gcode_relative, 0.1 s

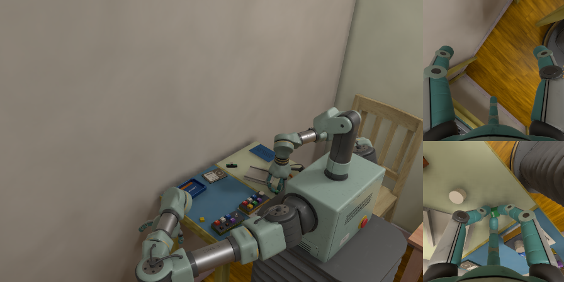R 378 -246 19, -1 0 -100, -22 98 1, 16, tips 0 -14 148, 15 8 147, -14 9 147. L 418 368 105, 30 12 -95, -32 -92 -21, 142, tips 0 82 147, 71 -41 147, -71 -41 147. Base. Camera -406 955 1211, 58 -59 -56, -70 -72 2

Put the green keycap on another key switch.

T1 G91 G1 X0.0 Y0.0 Z0.0 A0.0 B0.0 C0.0 S0.2
T1 M100 (thumb) 0.0 3.4 -1.7
T1 M100 (index) -2.4 -1.1 -2.8
T1 M100 (middle) 4.2 -2.1 -2.1
